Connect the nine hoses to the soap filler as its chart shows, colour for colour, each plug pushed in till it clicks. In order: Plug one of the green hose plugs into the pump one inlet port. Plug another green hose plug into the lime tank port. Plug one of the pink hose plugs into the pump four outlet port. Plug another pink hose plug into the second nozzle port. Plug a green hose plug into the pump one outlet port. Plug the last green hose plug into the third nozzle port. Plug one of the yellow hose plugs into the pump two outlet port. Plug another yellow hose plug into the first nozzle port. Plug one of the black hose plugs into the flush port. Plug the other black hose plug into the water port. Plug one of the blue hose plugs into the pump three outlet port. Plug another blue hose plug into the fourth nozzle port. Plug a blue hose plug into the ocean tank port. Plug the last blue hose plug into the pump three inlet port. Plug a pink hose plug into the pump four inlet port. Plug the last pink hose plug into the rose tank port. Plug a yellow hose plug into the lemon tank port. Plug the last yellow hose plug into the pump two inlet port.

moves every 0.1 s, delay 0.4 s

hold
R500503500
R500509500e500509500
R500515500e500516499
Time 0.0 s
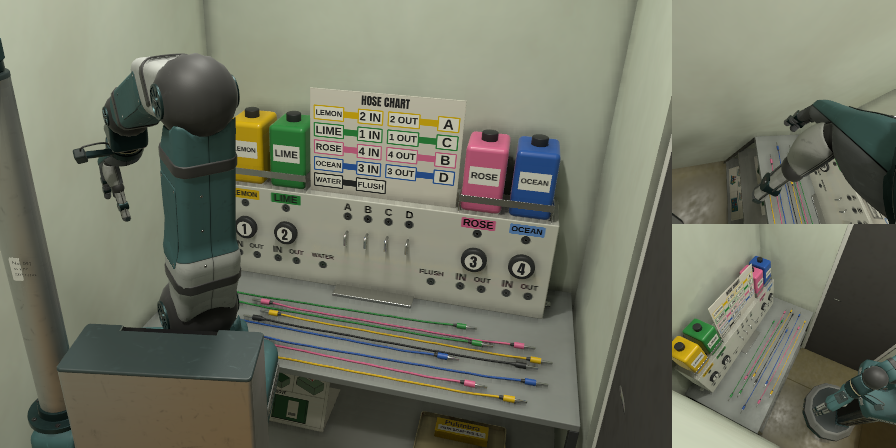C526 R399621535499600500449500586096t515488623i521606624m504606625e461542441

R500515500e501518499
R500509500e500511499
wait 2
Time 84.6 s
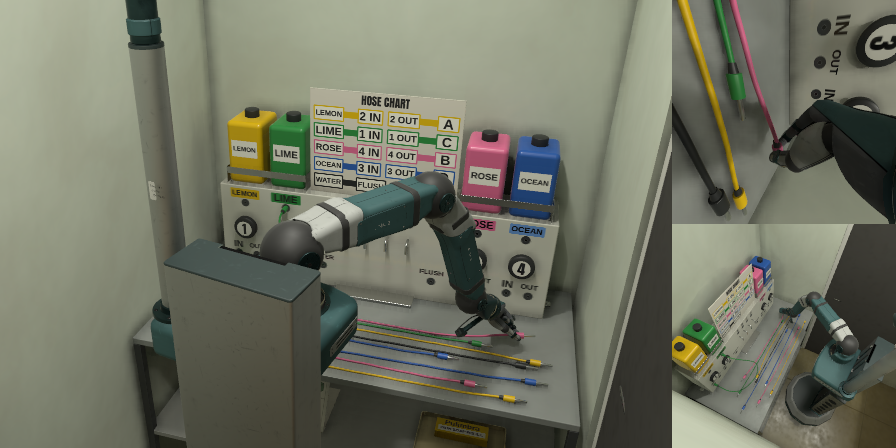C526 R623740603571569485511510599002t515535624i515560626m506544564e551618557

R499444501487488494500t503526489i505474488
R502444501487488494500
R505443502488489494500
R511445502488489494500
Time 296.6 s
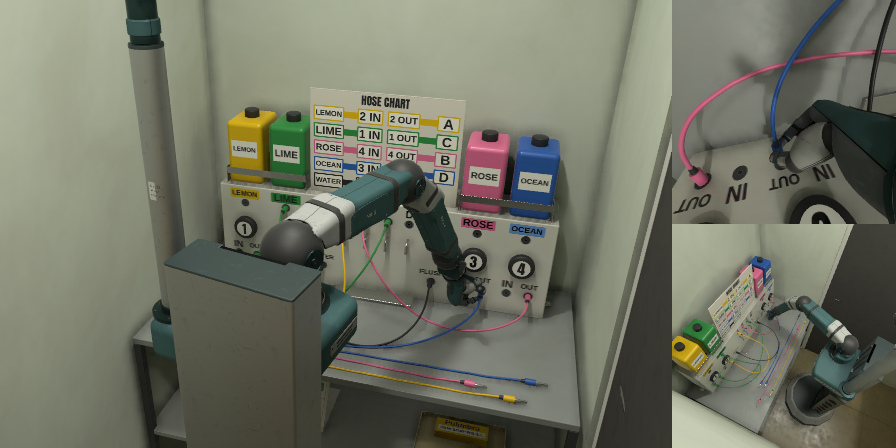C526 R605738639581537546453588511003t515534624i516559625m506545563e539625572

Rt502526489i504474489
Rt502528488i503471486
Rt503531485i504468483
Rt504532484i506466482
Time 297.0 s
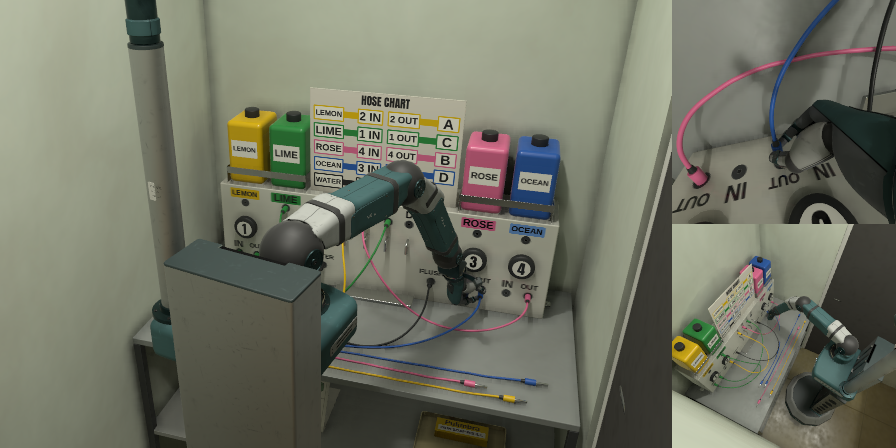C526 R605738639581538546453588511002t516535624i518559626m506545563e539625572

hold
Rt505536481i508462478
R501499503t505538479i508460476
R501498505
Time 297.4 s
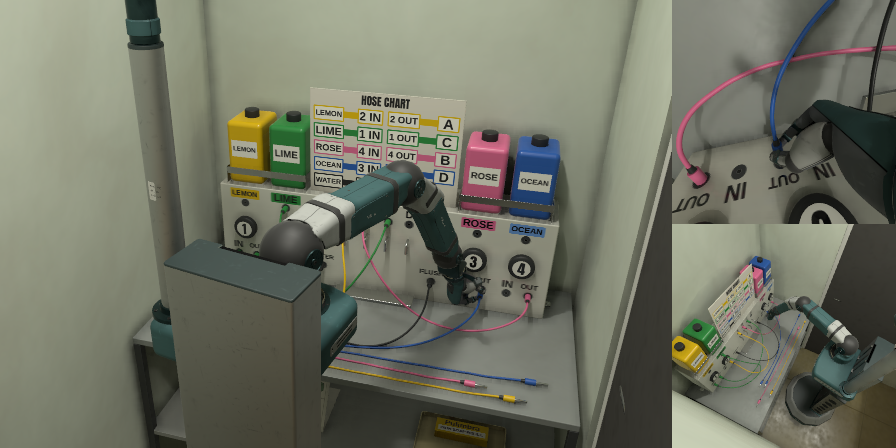C526 R605738639581538546453588511002t515536624i516560625m506545563e539625572

R502498507
R503498508500499499500i508460475
R503499508
R503499508
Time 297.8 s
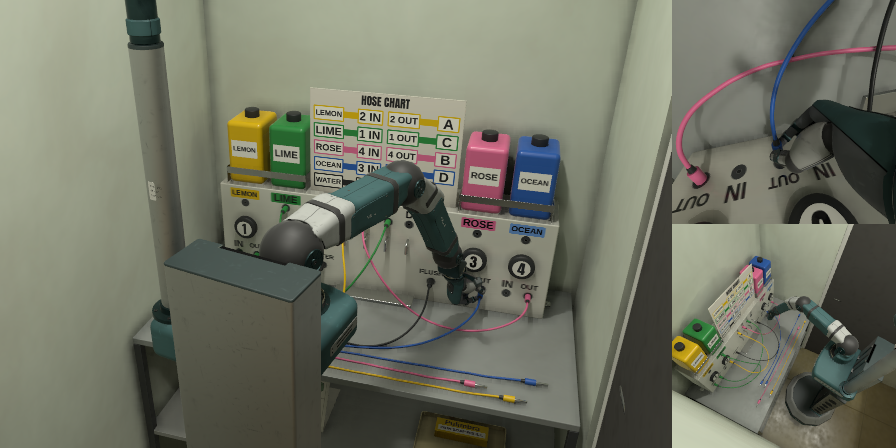C526 R605738640581538545453588511001t516536624i516560626m506545563e539625572

R503498509
R504498510
R505498511
R506497512
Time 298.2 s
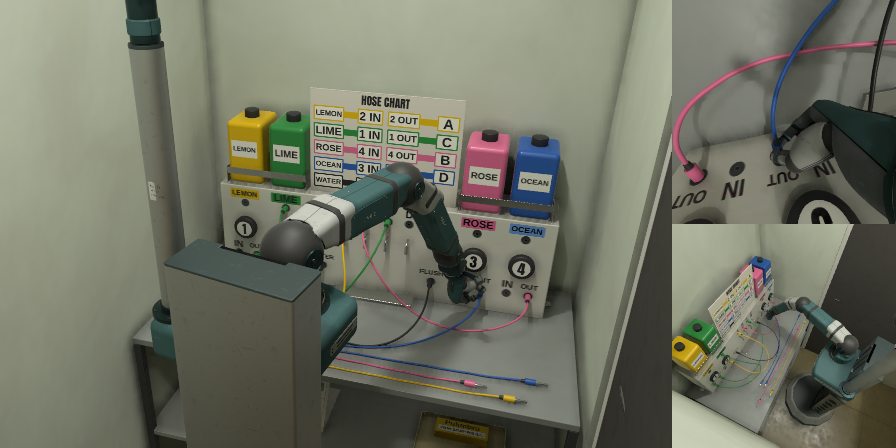C526 R606738641580538546453588510001t516536624i516560626m506545563e538627573

R505497513501499499500
R505498512
R503498509
R503499508
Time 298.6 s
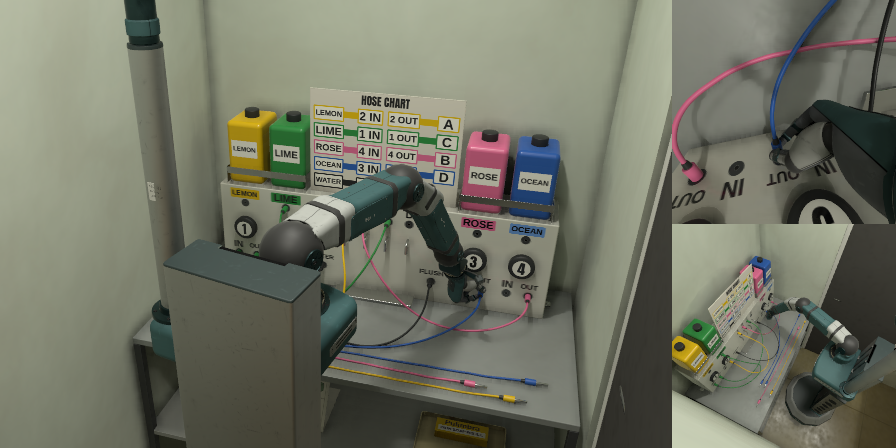C526 R606738642580538546452587510001t517536623i516560626m506545563e538628573

hold
hold
R502499503t502526488i504472487
R501498498t500507498i501493498
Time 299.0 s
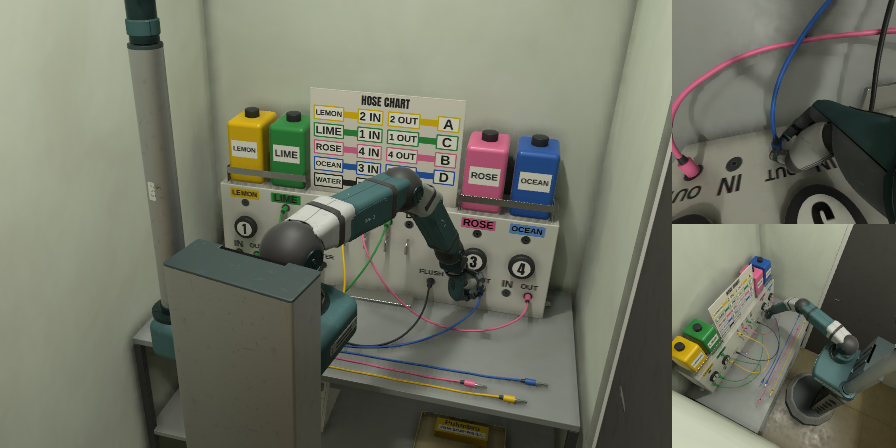C526 R607738644580538546453587510001t517536623i516560626m506545563e538629573

R500498498t500498500i500501500
R498498498501501500500t500496500i499503500
R491495495501503502500t500492500i499505499m500500501
R483491491502506505500t499482501i499515499m500499505
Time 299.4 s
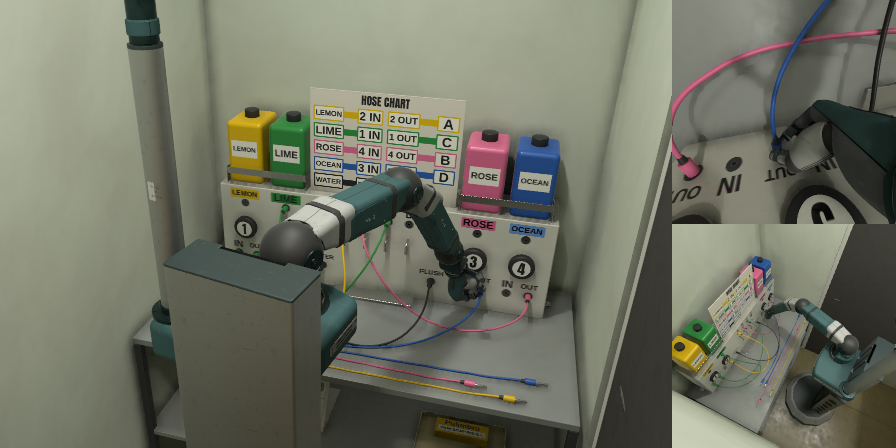C526 R607738644580538547453588510002t517536624i517561626m506545563e538628573

R473487487503509507500t499485500i499513499m500499504
R466484483504512509500t499490500i499508500m500498508
R459481480505515511500i500501500m500500506
R453479478506518513500m500500506
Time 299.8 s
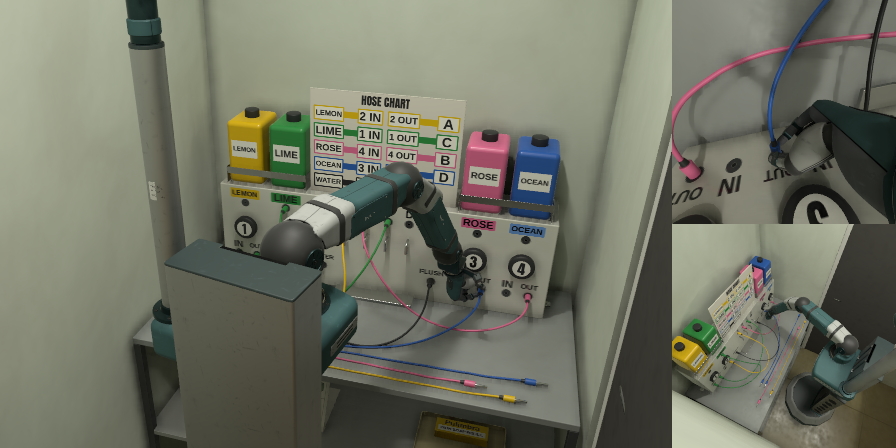C526 R603736642581539544451586513014t516528624i516568625m506544564e537623573

R446479477507521515500
R443480476507522516500
R440482477507522516500
R439486479507522516500
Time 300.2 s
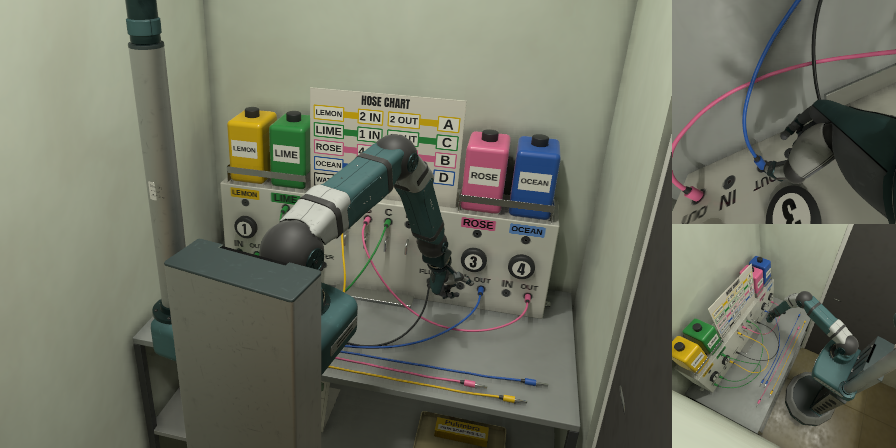C526 R587729633582549531443577530027t515518624i515576625m506543572e532606573

R438490481507523516500
R437494483507523517500
R436497486507522517500
R435499488507522517500
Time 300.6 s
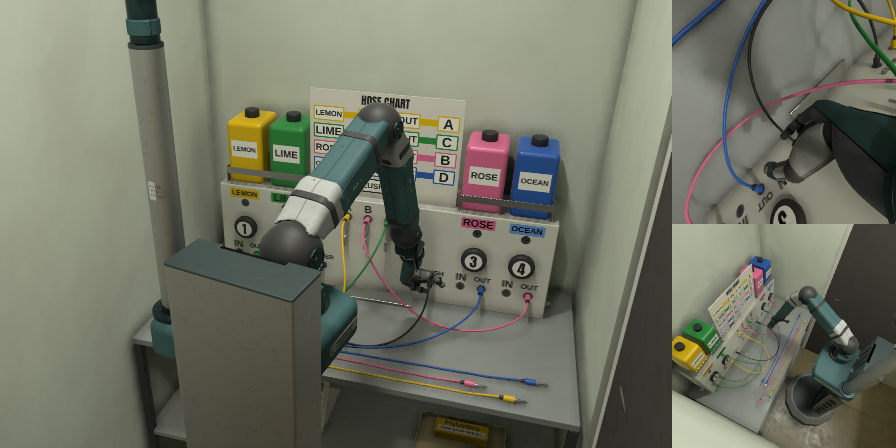C526 R563722623576564512442560555027t515518624i515576625m506543574e522590571

R434501491507522517500
R434502493507522518500
R434503495507522518500
R434504497507521518500
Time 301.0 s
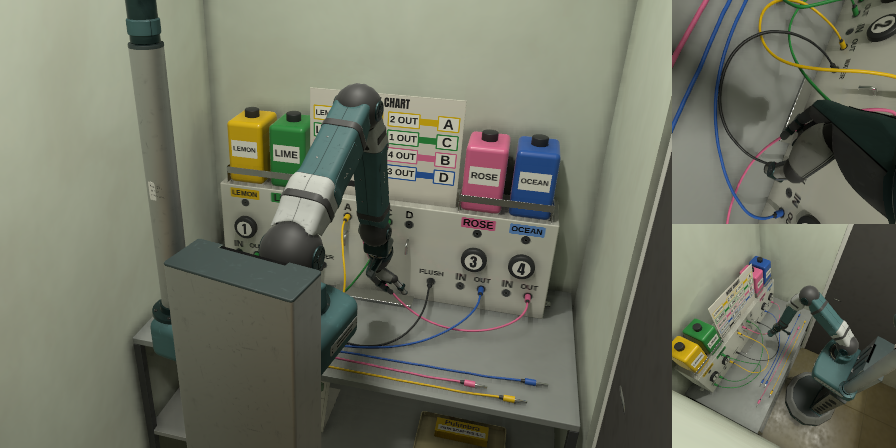C526 R538721615561579497451540577027t515518624i515576625m506543574e512582571

R433505499508521519500
R433506500508521520500
R435509502508520521500
R438512504508519521500
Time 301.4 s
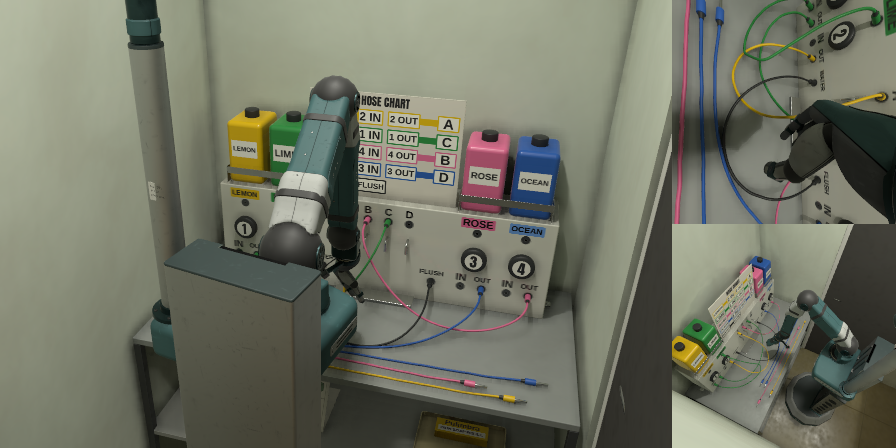C526 R511723612537592490470522593027t515518624i515576625m506543574e500580574

R442516506507518521500
R447519508506516520500
R454521509506514519500
R460522509506513517500
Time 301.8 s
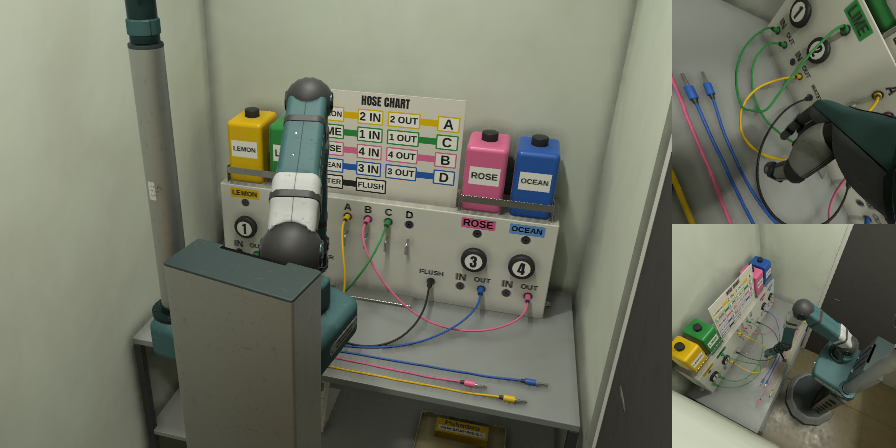C526 R485726612507600494494506600027t515518624i515576625m506543574e486584578

R467522509505511516500
R472523509504510514500
R478522507504509513500
R483521505503508511500
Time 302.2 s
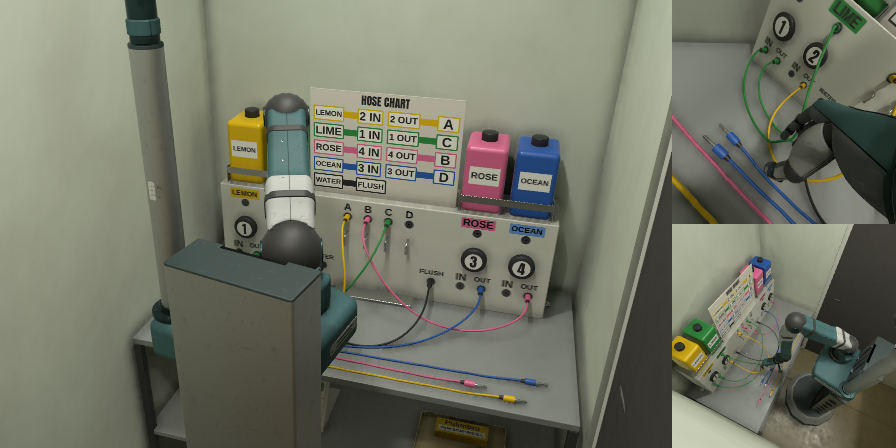C526 R465734616480598503514500599027t515518624i515576625m506543574e475595584

R489518504502507509500
R493516502501505507500
R497509501
hold
